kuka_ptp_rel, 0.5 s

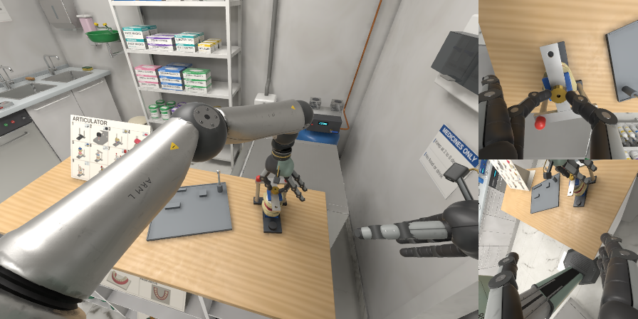R joints 54 75 -18 139 -77 28 -129, 393 -187 364, 20 64 -74, 42 -74 -52, 126, tips 0 -75 145, 23 74 147, 0 74 147, -23 74 147. L joints 100 -8 -123 43 -73 32 47, 663 16 158, -1 0 -100, 9 100 0, 22, tips 0 21 144, 23 -94 136, 0 -18 146, -23 -97 134. Torso joints 856. Base. Camera 139 18 695, 76 19 -62, 24 -97 0

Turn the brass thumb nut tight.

R: PTP_REL {A1 0.12, A2 -0.17, A3 -0.12, A4 -0.08, A5 -0.14, A6 -0.08, A7 -0.02}
L: PTP_REL {A1 -0.27, A2 -0.06, A3 -0.43, A4 -0.69, A5 0.14, A6 0.32, A7 -0.50}
L: GRIP(6.4)
L: SET_thumb({thumb_x 0.0, thumb_y -1.9, thumb_z -0.2})
L: SET_index({index_x 0.0, index_y 4.8, index_z 3.2})
L: SET_middle({middle_x 0.0, middle_y 1.3, middle_z -0.1})
L: SET_ring({ring_x 0.0, ring_y 7.3, ring_z 5.2})
